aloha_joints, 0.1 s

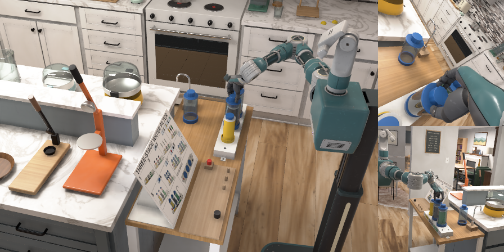R joints 85 78 -88 131 53 -103 111, 421 -340 1078, -1 0 -100, 47 -88 -1, 43, tips 16 17 125, 24 74 126, 6 75 126, -10 43 57, -22 42 51. Torso joints 792. Base. Camera 416 1377 2185, 10 -79 -60, -99 -14 2
[1.479, 1.368, -1.533, 2.288, 0.929, -1.806, 1.931, 0.45, 0.016, 0.017, 0.125, 0.024, 0.074, 0.126, 0.006, 0.075, 0.126, -0.010, 0.043, 0.057, -0.022, 0.042, 0.051, 0.792, 0.000, 0.000, 0.000]

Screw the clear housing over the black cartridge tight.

[1.455, 1.552, -1.518, 2.349, 0.880, -1.431, 1.446, 0.49, 0.015, 0.016, 0.125, 0.024, 0.078, 0.126, 0.006, 0.078, 0.126, -0.010, 0.041, 0.064, -0.021, 0.040, 0.057, 0.792, 0.000, 0.000, 0.000]
